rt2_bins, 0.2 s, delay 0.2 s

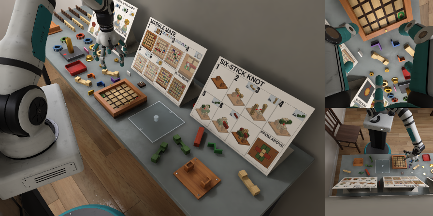R 415 505 187, 0 0 -100, -46 89 0, 118, tips 0 -67 147, 63 -21 147, 39 54 147, -39 54 147, -63 -21 147. Base. Camera 187 -542 862, 31 65 -69, 91 -43 0

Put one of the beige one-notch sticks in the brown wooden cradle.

0 128 128 128 128 128 128 65 128 128 128 128 128 128 128 128 128 128 128 128 128 128 128 121 153 128
